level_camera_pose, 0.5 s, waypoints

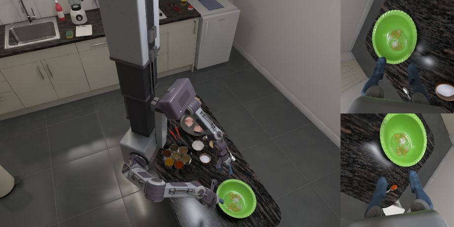R 264 1287 487, 46 87 16, 89 -44 -14, 47. L 343 1285 669, 29 86 -42, -70 49 52, 47. Base. Camera 2305, 1 76 66, 100 -1 0
R566822372546587516589456486047 L586821417529586458430549552047 B500500500

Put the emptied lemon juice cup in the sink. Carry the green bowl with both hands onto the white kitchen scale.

R573846378547586519580450532047 L592846423518587454468550580047
